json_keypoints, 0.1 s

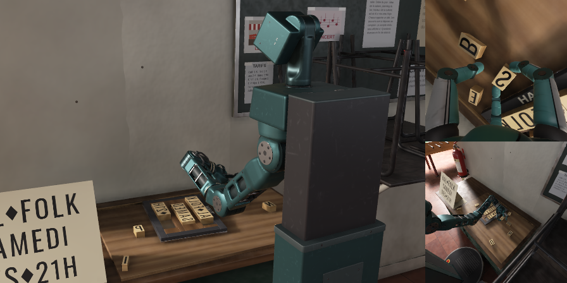R 606 -117 44, 5 -35 -93, -12 93 -36, 55, tips 0 -35 152, 31 18 152, -32 18 152. Base. Camera -847 669 765, 86 -43 -28, -45 -89 1
{"arm": {"points": [599.9, -74.1, 155.6, 610.4, -151.5, 57.0, 601.3, -81.9, 30.1], "thumb": [0.0, -35.0, 152.2], "index": [31.4, 18.1, 152.3], "middle": [-31.5, 18.2, 152.4]}, "base": [0.0, 0.0, 0.000]}

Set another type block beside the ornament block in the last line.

{"arm": {"points": [599.9, -74.1, 155.8, 610.2, -149.8, 56.5, 601.5, -83.5, 30.9], "thumb": [0.0, -32.0, 152.4], "index": [30.3, 17.6, 152.9], "middle": [-30.4, 17.6, 152.9]}, "base": [0.2, 0.0, 0.000]}
